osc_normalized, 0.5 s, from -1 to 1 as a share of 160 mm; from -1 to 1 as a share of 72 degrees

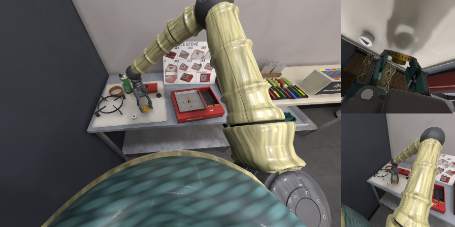R 649 -12 63, -47 -9 -88, 20 -98 -1, 55. Head -17 53. Camera 122 -22 655, 58 -18 -80, -30 -95 0

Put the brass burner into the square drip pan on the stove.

[0.140, -0.084, -0.022, 0.173, -0.315, 0.424, 0.16, 0.000, 0.000]
